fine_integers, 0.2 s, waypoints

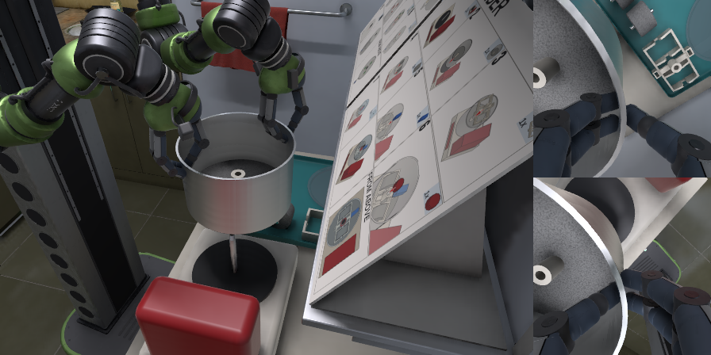R 398 -141 1142, 0 1 -100, -62 -78 0, 0, tips 0 -6 144, 12 7 146, -12 7 146. L 528 27 1141, 10 -8 -99, 62 78 0, 0, tips 0 8 144, 12 -8 146, -12 -8 146. Base. Camera 729 -591 1556, -28 72 -63, 93 36 0
39784,-14136,114210,-29606,10332,59,0,0,-605,14407,1152,664,14596,-1151,687,14602,52810,2719,114090,9912,28463,-673,0,0,764,14417,1152,-769,14626,-1151,-761,14604,0,0,0

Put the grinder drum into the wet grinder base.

40760,-19518,114334,-29369,10974,77,0,0,2023,12627,1151,-1479,13357,-1151,-1535,13338,54568,-3296,114211,10539,28261,-710,0,0,-1836,12818,1151,1631,13326,-1152,1517,13319,-6,-6,-1
